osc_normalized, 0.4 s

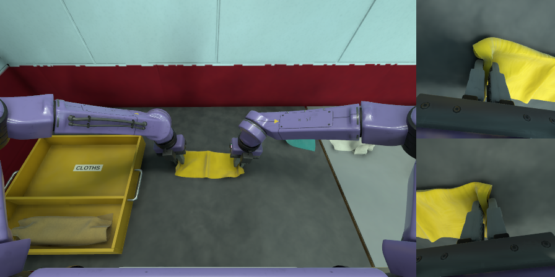R 458 -111 16, 0 10 -100, -1 -100 -10, 11. L 470 106 15, 0 -18 -98, 0 -98 18, 11. Base. Head 0 54. Camera 122 0 638, 58 0 -81, 0 -100 0

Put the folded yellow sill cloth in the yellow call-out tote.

[0.000, 0.001, -0.004, -0.004, -0.001, 0.000, 0.89, 0.000, -0.006, 0.001, -0.012, -0.002, 0.001, 0.88, 0.000, 0.000, 0.000, 0.000, 0.000]
